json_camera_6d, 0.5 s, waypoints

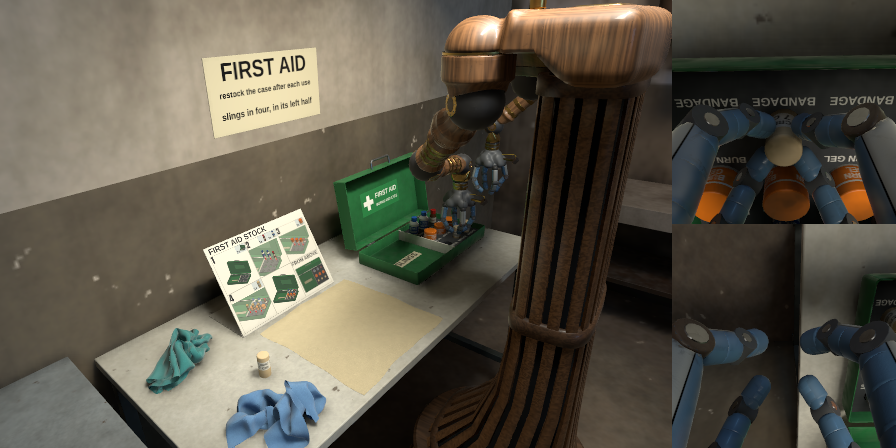R 686 -161 2056, 5 92 39, -100 6 -1, 46, tips 0 -33 179, 33 0 179, 0 33 179, -32 0 179. L 515 19 1937, 5 92 40, 3 40 -92, 27, tips 0 23 178, 23 0 178, 0 -24 177, -24 0 178. Base. Camera 1678, -5 -92 -40
{"right": {"position": [0.686, -0.161, 2.056], "rotation": [0.031, 0.391, -0.920, -0.998, 0.059, -0.008], "gripper": 0.046, "thumb": [0.000, -0.033, 0.179], "index": [0.033, 0.000, 0.179], "middle": [0.000, 0.033, 0.179], "ring": [-0.032, 0.000, 0.179]}, "left": {"position": [0.515, 0.019, 1.937], "rotation": [0.998, -0.057, 0.007, 0.029, 0.396, -0.918], "gripper": 0.027, "thumb": [0.000, 0.023, 0.178], "index": [0.023, 0.000, 0.178], "middle": [0.000, -0.024, 0.177], "ring": [-0.024, 0.000, 0.178]}, "base": [0.000, 0.000, 0.000]}

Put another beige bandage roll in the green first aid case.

{"right": {"position": [0.686, -0.161, 2.056], "rotation": [0.031, 0.392, -0.919, -0.998, 0.060, -0.008], "gripper": 0.046, "thumb": [0.000, -0.033, 0.179], "index": [0.033, 0.001, 0.179], "middle": [0.000, 0.033, 0.179], "ring": [-0.033, 0.000, 0.179]}, "left": {"position": [0.515, 0.019, 1.937], "rotation": [0.998, -0.057, 0.007, 0.029, 0.396, -0.918], "gripper": 0.043, "thumb": [0.000, 0.032, 0.178], "index": [0.032, 0.000, 0.178], "middle": [0.000, -0.033, 0.178], "ring": [-0.032, 0.000, 0.178]}, "base": [0.000, 0.000, 0.000]}
